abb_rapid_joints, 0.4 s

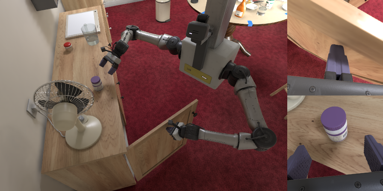R joints 62 84 -43 125 57 -67 -131, 504 -436 485, 84 -8 -53, -9 -100 0, 94. L joints 79 50 -92 113 -80 35 -27, 493 90 277, 14 -76 -63, -98 -18 0, 0. Torso joints 141. Camera 920 381 1301, -40 -46 -79, -69 72 -7
T_ROB_R: MoveAbsJ [62.0,83.7,-42.9,124.8,56.9,-66.6,-131.0], vmax, fine, tool0;
T_ROB_R: g_MoveTo 93.9;
T_ROB_L: MoveAbsJ [78.9,49.6,-92.4,112.9,-79.7,34.8,-27.4], vmax, fine, tool0;
T_ROB_L: g_MoveTo 0.0;
Set_torso [140.9];

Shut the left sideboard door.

T_ROB_R: MoveAbsJ [65.5,85.4,-39.9,127.0,63.9,-72.4,-132.6], vmax, fine, tool0;
T_ROB_L: MoveAbsJ [80.4,40.7,-95.7,115.7,-103.5,29.7,2.2], vmax, fine, tool0;
T_ROB_L: g_MoveTo 0.5;
